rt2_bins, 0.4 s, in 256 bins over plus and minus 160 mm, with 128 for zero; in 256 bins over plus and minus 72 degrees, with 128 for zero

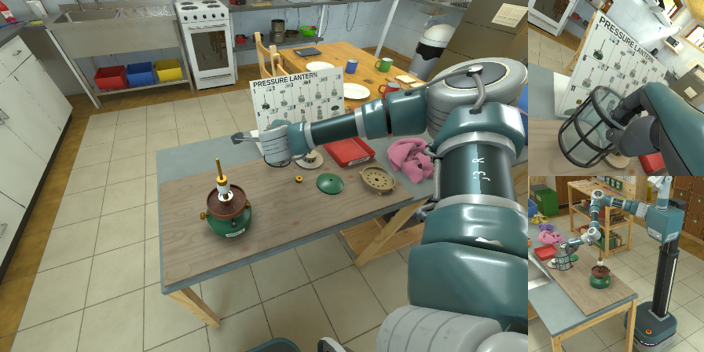R 622 -259 178, 32 -20 -93, 80 -46 38, 0, tips 15 42 123, 23 53 125, 7 53 125, -10 43 56, -22 41 51. Base. Head -20 48. Camera 128 -32 625, 63 -23 -74, -34 -94 0

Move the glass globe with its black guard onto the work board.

0 131 124 98 128 128 128 255 128 128 128 128 128 128 128 128 128 128 128 128 128 128 128 128 128 128 128 128
